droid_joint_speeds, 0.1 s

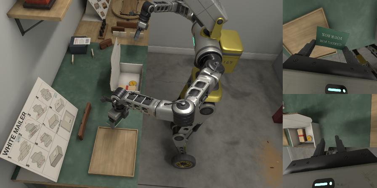R joints 45 66 -37 120 80 -80 42, 436 -246 181, 33 32 -89, 8 -95 -31, 34. L joints 100 63 -111 92 94 -73 -5, 471 361 115, 6 -4 -100, -54 -84 0, 90. Torso joints 473. Base. Camera 352 977 1082, 1 -64 -77, -100 -6 4

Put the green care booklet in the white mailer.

[0.00, 0.00, 0.00, 0.00, 0.00, 0.00, 0.01, 0.69, -0.03, -0.12, 0.11, 0.42, -0.05, -0.02, -0.13, 0.22, 0.000, 0.000, 0.000, 0.00]
